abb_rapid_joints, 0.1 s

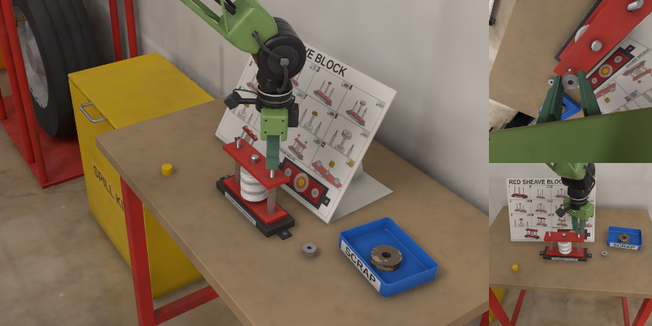R joints 8 45 90 0 46 -166, 929 -126 146, 0 0 -100, 38 93 0, 25. Torso joints 687. Base. Camera 521 -1070 857, 29 77 -57, 94 -34 1
MoveAbsJ [8.2,44.5,89.9,-0.3,45.6,-165.7], vmax, fine, tool0;
g_MoveTo 24.8;
Set_torso [687.0];
Set_base [0.0,0.0,0.0];

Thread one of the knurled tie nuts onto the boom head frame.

MoveAbsJ [8.2,44.6,89.9,-0.3,45.5,-165.6], vmax, fine, tool0;
g_MoveTo 0.0;
Set_base [-0.1,0.1,0.0];
